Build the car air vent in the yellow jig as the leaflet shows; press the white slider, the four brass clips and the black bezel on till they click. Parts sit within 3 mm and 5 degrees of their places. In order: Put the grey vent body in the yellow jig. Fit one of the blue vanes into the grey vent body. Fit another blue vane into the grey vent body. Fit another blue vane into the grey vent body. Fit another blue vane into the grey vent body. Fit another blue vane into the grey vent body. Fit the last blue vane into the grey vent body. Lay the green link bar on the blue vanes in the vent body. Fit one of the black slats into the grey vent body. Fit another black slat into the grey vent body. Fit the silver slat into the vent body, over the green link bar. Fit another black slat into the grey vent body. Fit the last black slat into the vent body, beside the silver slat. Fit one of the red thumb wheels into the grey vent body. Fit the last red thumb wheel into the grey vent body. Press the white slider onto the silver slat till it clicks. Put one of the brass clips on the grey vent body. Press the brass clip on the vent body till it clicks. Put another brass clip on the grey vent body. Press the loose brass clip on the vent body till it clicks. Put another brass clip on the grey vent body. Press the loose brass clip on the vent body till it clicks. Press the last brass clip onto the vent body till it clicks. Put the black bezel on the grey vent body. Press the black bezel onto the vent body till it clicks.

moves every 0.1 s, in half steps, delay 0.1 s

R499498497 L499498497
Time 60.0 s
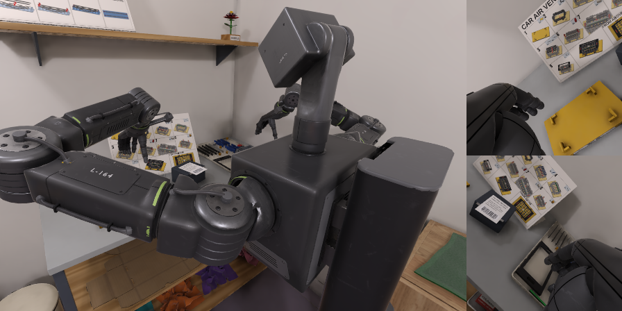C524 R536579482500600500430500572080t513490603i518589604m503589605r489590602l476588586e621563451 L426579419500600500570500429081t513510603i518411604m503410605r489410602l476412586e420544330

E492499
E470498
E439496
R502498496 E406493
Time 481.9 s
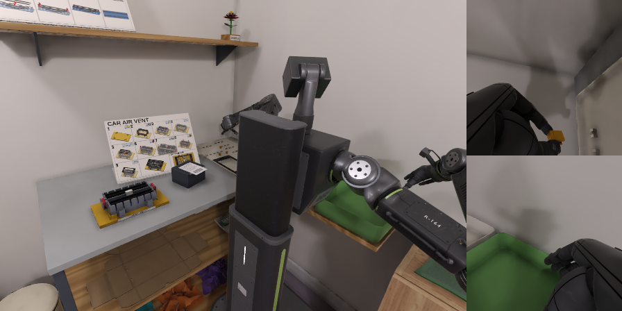C524 R651600424459585532565502576080t513490603i518589604m503590605r489590602l476588586e630599330 L486625625452578539471528409002t513471604i513451605m506463556r492465550l482466546e548562548

L468488391518454508500l500500499
L472488397518454508500r500500499l500500499
L476488403516454506500
L480488410512452502500
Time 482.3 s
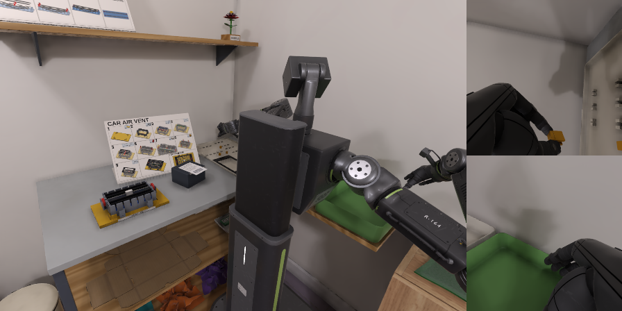C524 R651600424459585533565502576080t513490603i518589604m503590605r489590602l476588586e630599330 L480622605438571532496538408002t513472605i513451606m506463555r492465549l482466544e565567542

L482488414508452496500e549500469
L486486418504452492500e541482469
L490486424502452492500e533478471
L492486428502452490500
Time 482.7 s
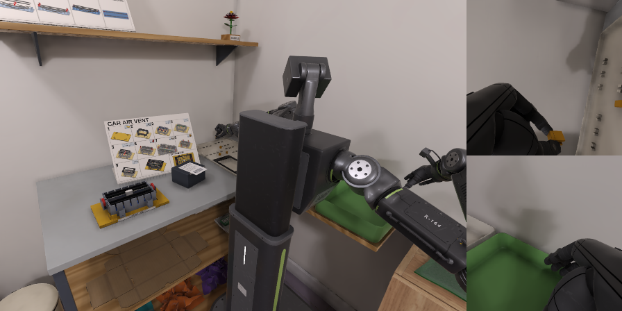C524 R651600424459585533565502576080t513490603i518589604m503590605r489590602l476588586e630599330 L477620590433572517522542412002t513472605i513451606m506463555r492465549l482466544e572566537

L495486432504450490500
L495486432504450490500
L495486436502454490500
L495486442502458492500
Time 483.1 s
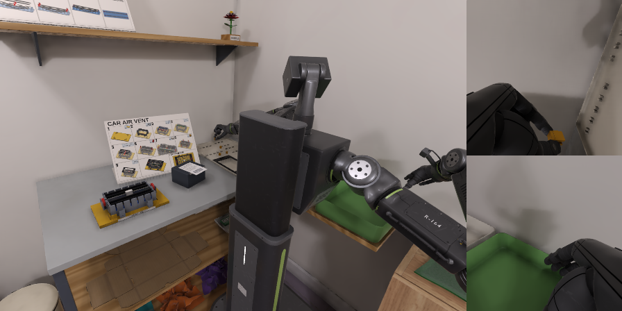C524 R651600424459585533565502576080t513490603i518589604m503590605r489590602l476588586e630599330 L477618580435576503545542421002t513472605i513451606m506463555r492465549l482466544e576563534

L497490458502468494500
L499494474502480496500
Lt500493498i501507498
L498500496t500495498i501505498
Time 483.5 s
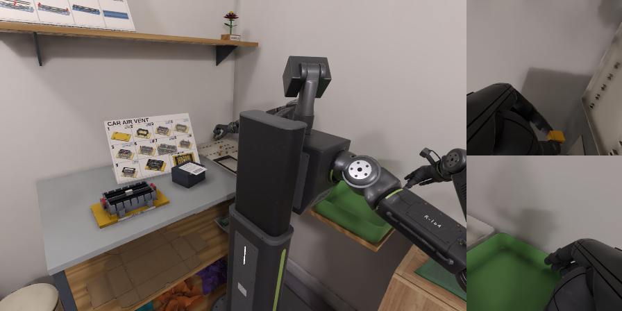C524 R651600424459585533565502576080t513490603i518589604m503590605r489590602l476588586e630599330 L477616573438578493559541430002t513472605i513451606m506463555r492465549l482466544e578562531

Lm500500501r500500501l501500501
hold
Lm499500502r500500502
hold
L498500500
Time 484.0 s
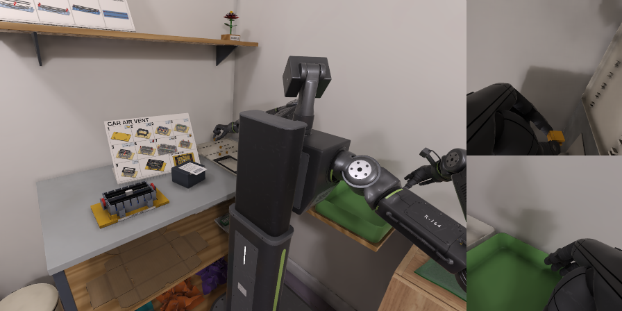C524 R651600424459585533565502576080t513490603i518589604m503590605r489590602l476588586e630599330 L477617573438578493559541431002t513472604i513451605m505463557r492465550l482466545e578562531

L496502502
hold
hold
hold
hold
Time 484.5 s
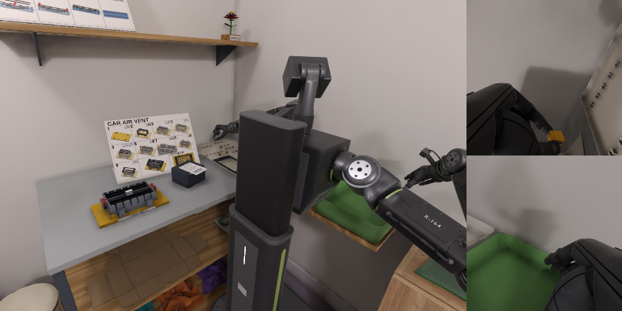C524 R651600424459585533565502576080t513490603i518589604m503590605r489590602l476588586e630599330 L476617573438578493559541431002t513472604i513451605m505463557r492465551l482466545e578562531

R498496500 L498496498
R498486500e500484500 L498486498e500484500
R498470500e500466500 L498470498e500470500
R498452498e500450500 L498452500e500454500
R496438498e504442500 L498440500e500442498
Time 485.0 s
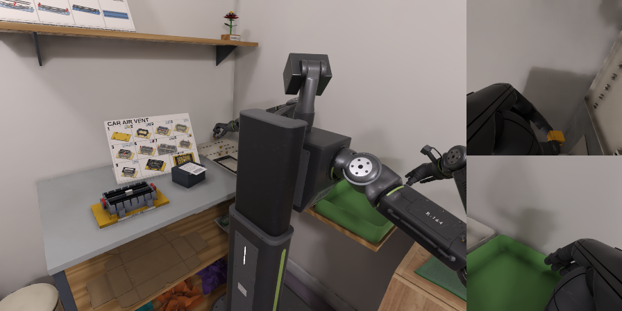C524 R651597424459585533565502576080t513490603i518589604m503590605r489590602l476588586e630596330 L476614573438578493559541431002t513472604i513451605m505463557r492465551l482466545e578559531

R498436498e506442502 L498436500e500438496
R498440500e506446502 L498442500e500444498
R498446500e502448502 L498446498e500448498
R498446500e502446500 L498446500e502448500
